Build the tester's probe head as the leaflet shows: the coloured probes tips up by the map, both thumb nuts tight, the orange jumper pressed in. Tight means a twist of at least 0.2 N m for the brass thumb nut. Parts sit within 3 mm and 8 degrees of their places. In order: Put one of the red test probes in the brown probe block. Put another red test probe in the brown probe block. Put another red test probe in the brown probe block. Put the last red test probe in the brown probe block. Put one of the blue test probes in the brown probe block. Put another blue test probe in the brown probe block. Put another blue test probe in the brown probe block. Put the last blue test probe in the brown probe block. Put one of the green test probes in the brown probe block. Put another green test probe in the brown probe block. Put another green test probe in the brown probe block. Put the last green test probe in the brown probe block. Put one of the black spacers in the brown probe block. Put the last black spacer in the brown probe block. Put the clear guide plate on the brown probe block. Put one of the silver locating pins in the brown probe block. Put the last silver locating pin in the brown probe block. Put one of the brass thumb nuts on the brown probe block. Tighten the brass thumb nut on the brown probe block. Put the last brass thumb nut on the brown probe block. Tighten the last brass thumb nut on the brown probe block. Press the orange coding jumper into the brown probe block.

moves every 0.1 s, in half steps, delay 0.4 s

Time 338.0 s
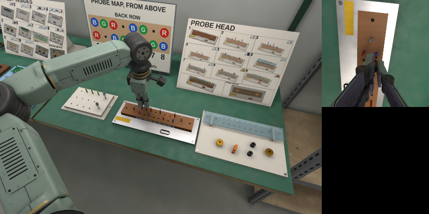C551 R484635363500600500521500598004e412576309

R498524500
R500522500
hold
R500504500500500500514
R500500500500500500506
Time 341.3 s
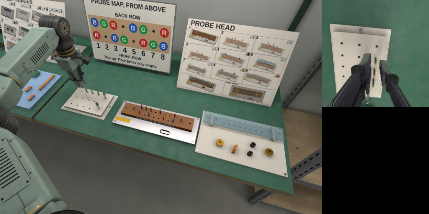C551 R414636392501600499521501598015e403583303

R502526500
R500530500
R500524500500500500485
R500516500
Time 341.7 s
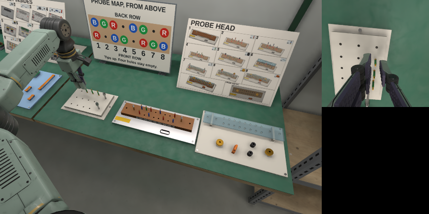C551 R414636392500600500521500598015e403583303

hold
hold
hold
hold
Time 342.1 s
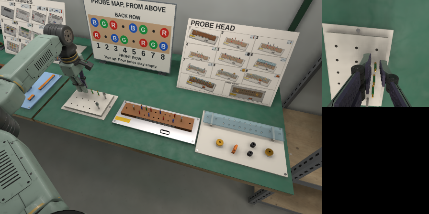C551 R414642392500600500521500598013e403586303

R500496500
R500478500
R502458500
R505436497
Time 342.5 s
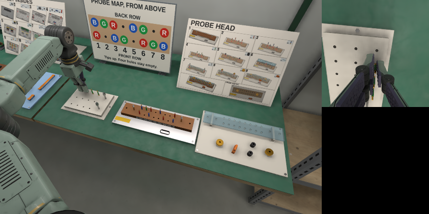C551 R414642392500600500521500598004e403586303

R515426493
R546446476
R580474461
R594494454
